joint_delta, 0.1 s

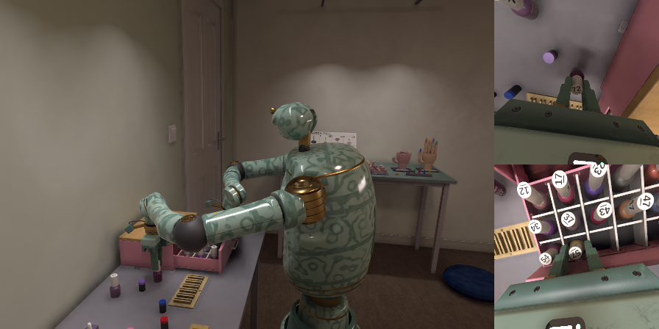R joints 90 12 -95 118 98 -115 -36, 405 10 76, 31 1 -95, 2 -100 -1, 31. L joints 89 31 -85 82 113 -106 -95, 573 171 64, 0 0 -100, 1 -100 0, 20. Torso joints 251. Base. Camera 97 1113 661, 17 -96 -23, -98 -18 1

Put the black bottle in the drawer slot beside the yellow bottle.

R502500502499503500499500 L500499500499500500499480 B500500500
